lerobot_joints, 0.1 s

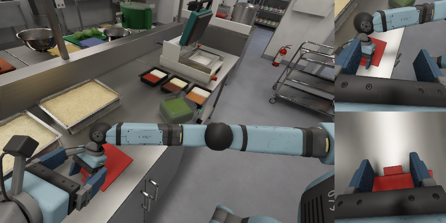R joints 72 -18 -55 24 -100 68 -60, 760 195 47, 0 64 -77, 100 0 0, 64. L joints 52 34 -21 99 -82 79 -35, 639 221 289, 21 -89 -41, -98 -21 -5, 94. Torso joints 286. Camera 424 278 620, 34 -66 -67, -83 -54 11
{"right_j1.pos": 72.5, "right_j2.pos": -17.5, "right_j3.pos": -54.6, "right_j4.pos": 24.4, "right_j5.pos": -99.6, "right_j6.pos": 67.6, "right_j7.pos": -60.3, "right_grip.pos": 68, "left_j1.pos": 51.5, "left_j2.pos": 34.5, "left_j3.pos": -21.1, "left_j4.pos": 98.9, "left_j5.pos": -82.4, "left_j6.pos": 78.8, "left_j7.pos": -35.3, "left_grip.pos": 100, "t1.pos": 286.2}

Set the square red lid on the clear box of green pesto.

{"right_j1.pos": 71.9, "right_j2.pos": -18.4, "right_j3.pos": -54.6, "right_j4.pos": 21.8, "right_j5.pos": -99.3, "right_j6.pos": 66.4, "right_j7.pos": -62.5, "right_grip.pos": 68, "left_j1.pos": 51.5, "left_j2.pos": 34.5, "left_j3.pos": -21.1, "left_j4.pos": 99.0, "left_j5.pos": -82.4, "left_j6.pos": 78.8, "left_j7.pos": -35.3, "left_grip.pos": 100, "t1.pos": 286.2}
